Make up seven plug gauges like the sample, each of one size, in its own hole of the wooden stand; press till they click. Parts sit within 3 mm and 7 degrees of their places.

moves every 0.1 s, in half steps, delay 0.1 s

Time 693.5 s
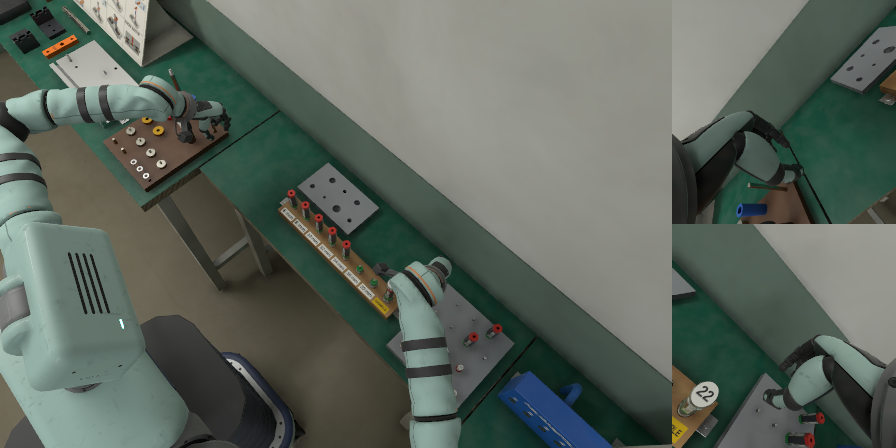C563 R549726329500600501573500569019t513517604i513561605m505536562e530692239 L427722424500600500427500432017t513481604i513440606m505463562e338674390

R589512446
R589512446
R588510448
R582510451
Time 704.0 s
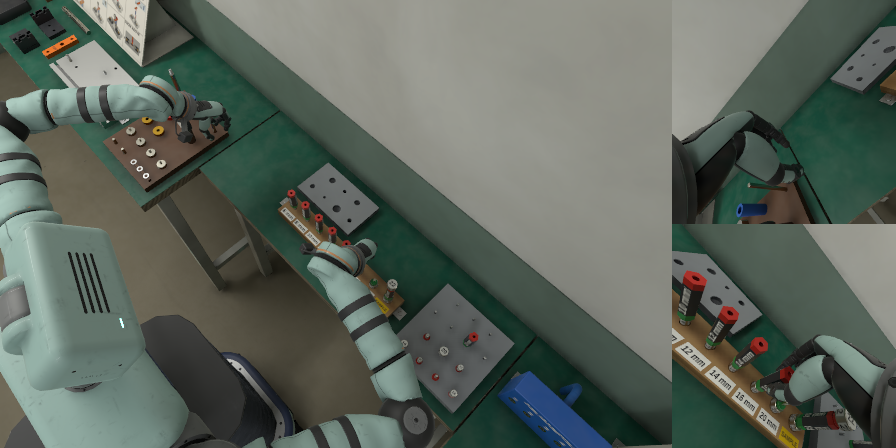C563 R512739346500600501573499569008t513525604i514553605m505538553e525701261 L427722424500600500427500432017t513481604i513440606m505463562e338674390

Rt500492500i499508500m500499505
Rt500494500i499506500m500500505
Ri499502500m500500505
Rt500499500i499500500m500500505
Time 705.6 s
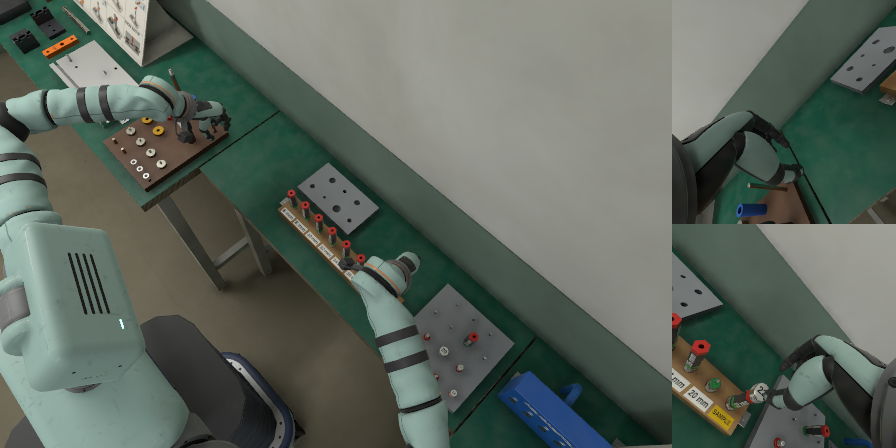C563 R533725331500600501573499569019t513517604i513561605m506536563e530691243 L427722424500600500427500432017t513481604i513440606m505463562e338674390

R589512435
R589516435
R589516435
R585516437
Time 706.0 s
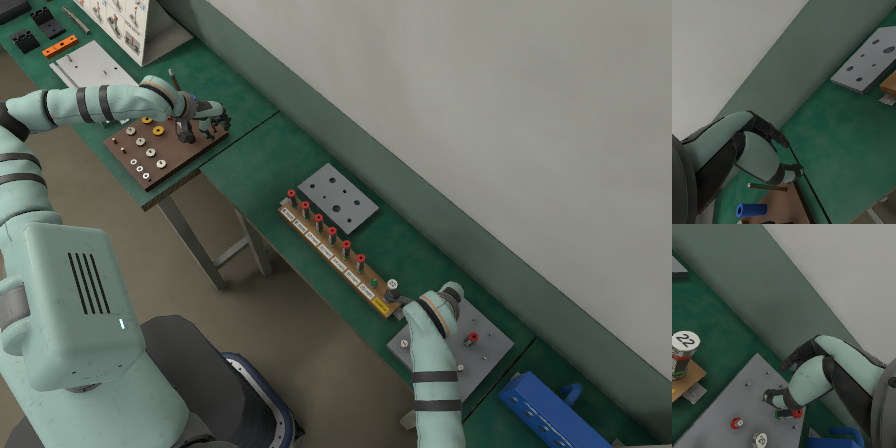C563 R553728316499600501573500569019t513517604i513561605m506536563e529691227 L427722424500600500427500432017t513481604i513440606m505463562e338674390

R578516442
R556520456
R531526476
R513524489
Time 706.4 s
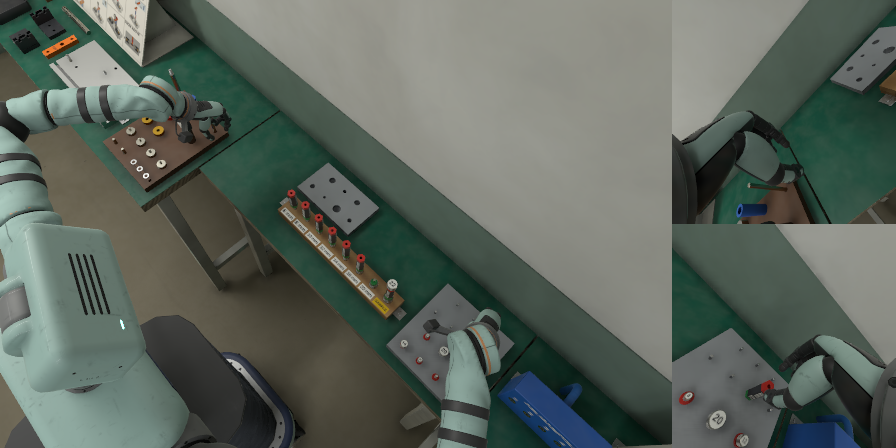C563 R568733305499600501573500569019t513517604i513561605m506536563e527691219 L427722424500600500427500432017t513481604i513440606m505463562e338674390

R502512496
hold
R496498498
hold
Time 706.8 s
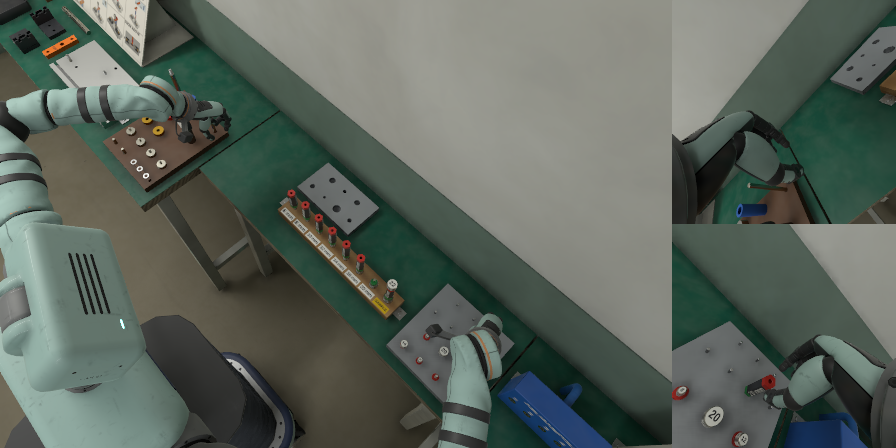C563 R569736305500600501573500569019t513517604i513561605m506536563e527693218 L427722424500600500427500432017t513481604i513440606m505463562e338674390

hold
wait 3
R497498501
hold
hold
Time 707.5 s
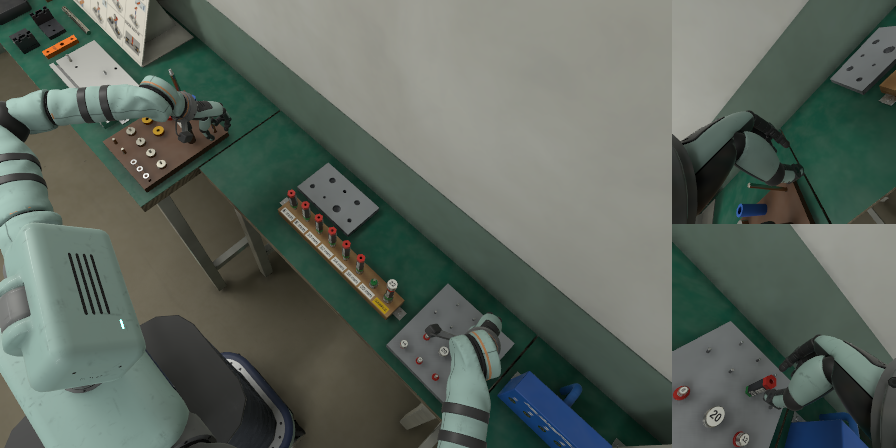C563 R569736305500600501573500569019t513517604i513561605m506536563e527693218 L427722424500600500427500432017t513481604i513440606m505463562e338674390

hold
R500512500
R500528500
R499534497
R498532499
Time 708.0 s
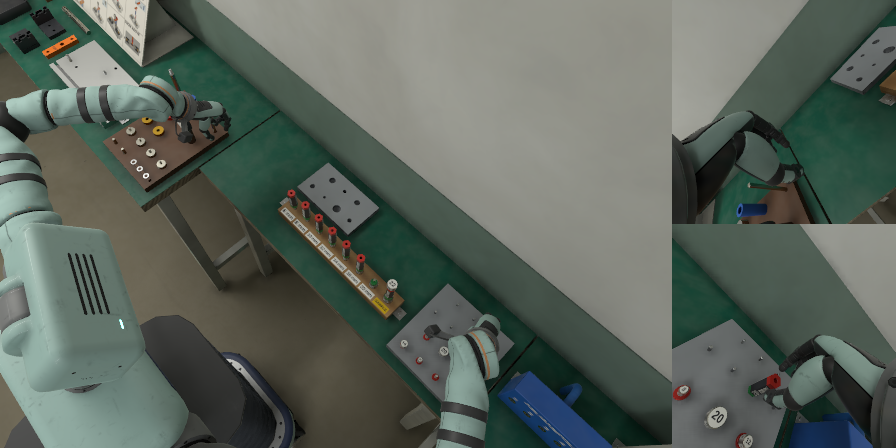C563 R569740305500600501573500569019t513517604i513561605m506536563e527695219 L427722424500600500427500432017t513481604i513440606m505463562e338674390

R498520499t500505499i500496499m500500499
R498506499t500502500i500499500
R496500498t500504500i500497500
Rt501507499i501494499m500500498
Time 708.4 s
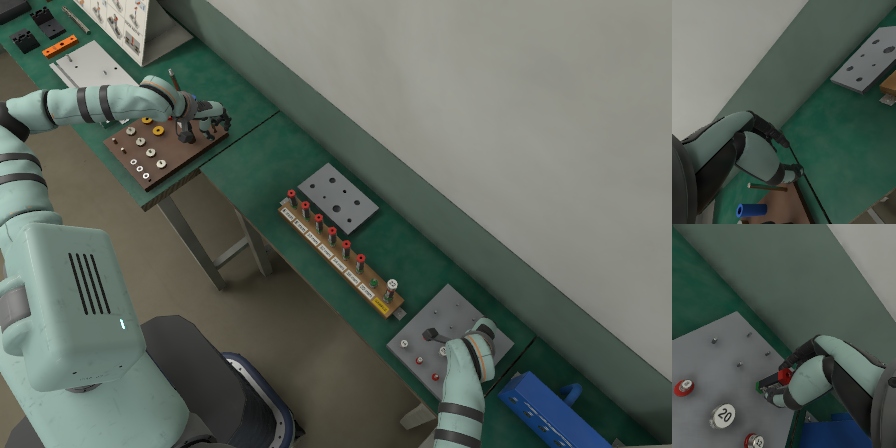C563 R569745305500600501573499569015t513520604i513559605m506536562e526697219 L427722424500600500427500432017t513481604i513440606m505463562e338674390

R499498497t500499500i500501500m500500501
Rt500500501i500500501
Rt499502501i499498501
Rt500504500
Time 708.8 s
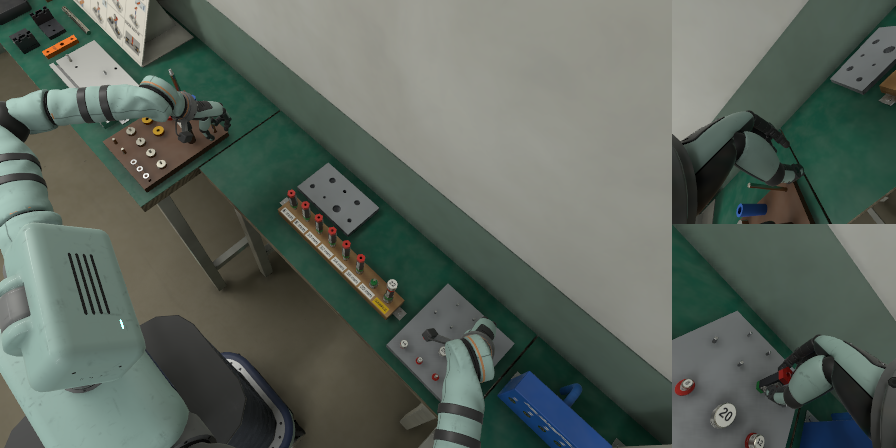C563 R569745305500600501573499569013t513522604i513558605m506536562e526697219 L427722424500600500427500432017t513481604i513440606m505463562e338674390

Rt500506500i500494500
Rt500505500i501494500
Rt500500499i501494500
Rt500503499i501496499
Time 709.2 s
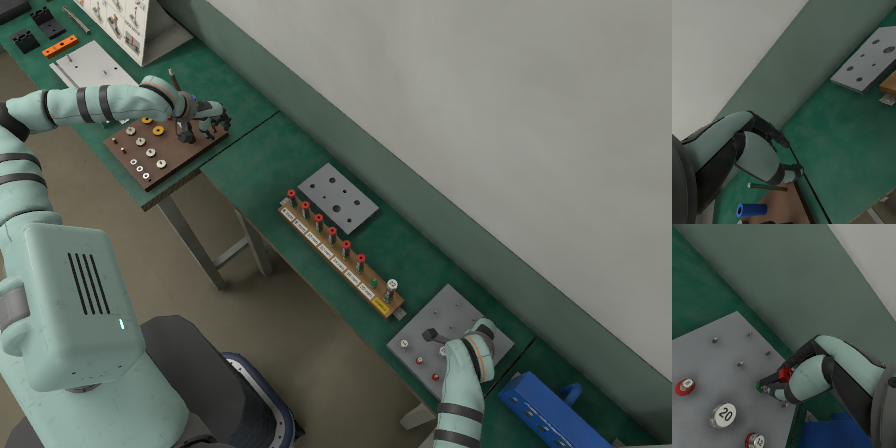C563 R569745305500600501573499569006t513526605i513553606m506536562e526697219 L427722424500600500427500432017t513481604i513440606m505463562e338674390

Rt501508497i501493497m500500499
Rt501513497i501490496m500500497
Rt501513496i501490496
Rm500500497
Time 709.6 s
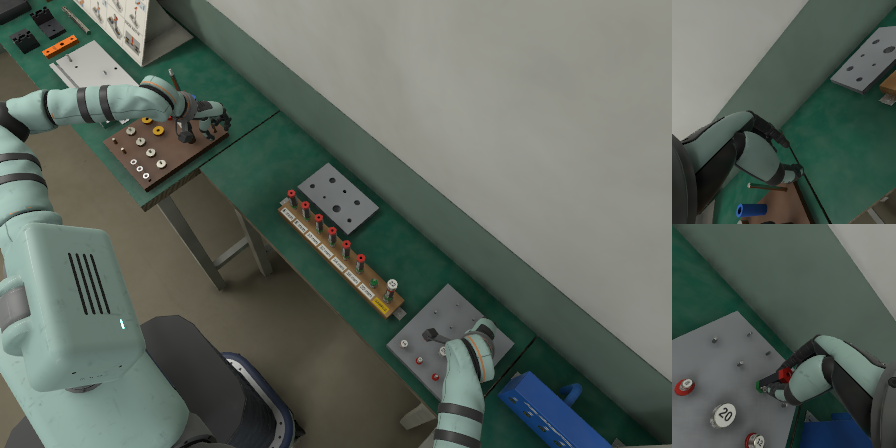C563 R569745305500600501573500569005t513526604i513551605m506537560e526697219 L427722424500600500427500432017t513481604i513440606m505463562e338674390

R498496499i502489497m500500497
Rt501511497
Rm500500497
hold
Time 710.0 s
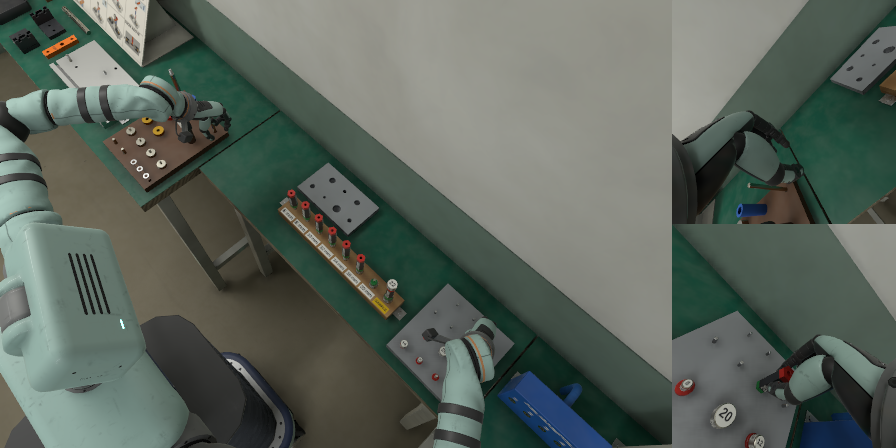C563 R569745305500600501573500569004t513527604i513552606m506537558e526697219 L427722424500600500427500432017t513481604i513440606m505463562e338674390

R498494499
R498482499m500500498
R496468498
R485450506
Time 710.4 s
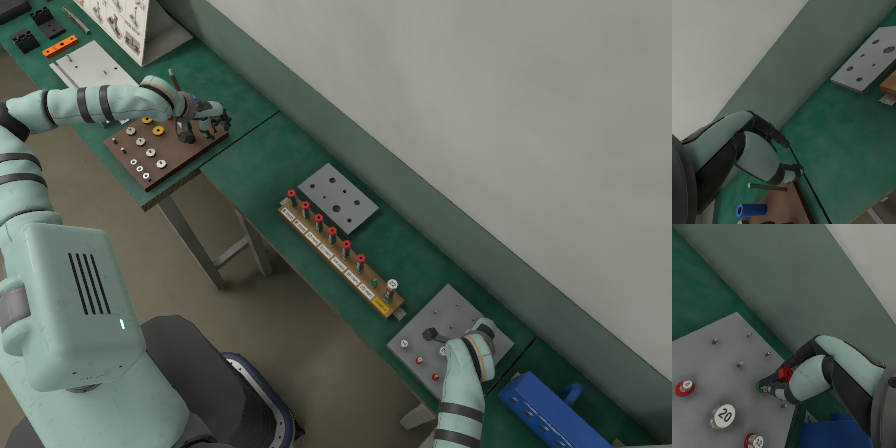C563 R569743305500600501573500569005t513527604i513551606m506537555e527696218 L427722424500600500427500432017t513481604i513440606m505463562e338674390

R470436518m500501498
R448436533
R429442545
R420444550
